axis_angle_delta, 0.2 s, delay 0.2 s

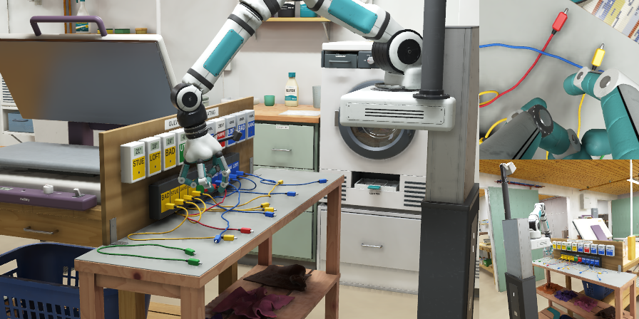R 474 315 130, -20 -20 -96, 38 89 -27, 39, tips 0 28 100, 20 -7 147, 16 22 108, -16 22 108, -20 -6 147. Base. Camera -346 2102 562, 38 -91 -18, -92 -38 0

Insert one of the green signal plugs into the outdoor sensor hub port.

position: -0.1 5.7 -1.2; rotation: -0.03 -0.05 -1.00 17.6; gripper: 3.9; thumb: 0.0 0.0 0.0; index: 0.0 0.0 0.0; middle: 0.0 0.0 0.0; ring: 0.0 0.0 -0.1; little: 0.0 0.0 0.0
